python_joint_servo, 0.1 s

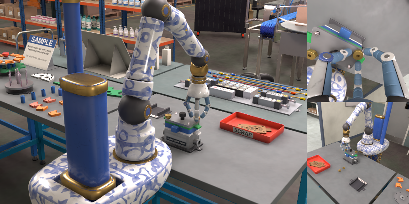R joints -8 15 -13 122 5 44 83, 430 -21 137, 0 0 -100, 0 -100 0, 34, tips 0 -25 147, 22 12 147, -21 13 147. Torso joints 579. Base. Camera -877 -813 784, 73 57 -36, 62 -79 1
arm.servo_j([-0.138, 0.258, -0.219, 2.122, 0.081, 0.769, 1.443])
arm.gripper.move(0.034)
arm.move_thumb(0.000, -0.025, 0.147)
arm.move_index(0.022, 0.012, 0.147)
arm.move_middle(-0.021, 0.013, 0.147)
torso.move(0.579)
base.move(0.000, 0.000, 0.000)

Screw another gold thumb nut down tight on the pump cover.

arm.servo_j([-0.140, 0.229, -0.217, 2.099, 0.068, 0.821, 1.426])
arm.move_thumb(0.000, -0.026, 0.147)
